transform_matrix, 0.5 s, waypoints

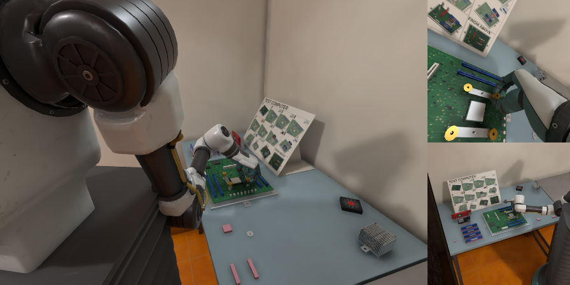R 469 -319 57, 1 -3 -100, 15 -99 3, 9, tips 15 35 124, 24 59 125, 6 59 124, -10 42 56, -22 42 51. Base. Camera -192 -312 510, 90 16 -41, 15 -99 -6
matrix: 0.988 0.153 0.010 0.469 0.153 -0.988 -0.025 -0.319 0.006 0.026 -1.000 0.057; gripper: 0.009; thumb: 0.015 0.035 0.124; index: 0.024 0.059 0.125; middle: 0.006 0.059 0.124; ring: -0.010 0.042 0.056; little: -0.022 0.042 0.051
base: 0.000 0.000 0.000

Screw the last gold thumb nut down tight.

matrix: 0.881 -0.473 -0.015 0.470 -0.473 -0.881 -0.028 -0.320 0.000 0.031 -1.000 0.057; thumb: 0.014 0.033 0.124; index: 0.024 0.060 0.125; middle: 0.006 0.060 0.125; little: -0.021 0.042 0.051
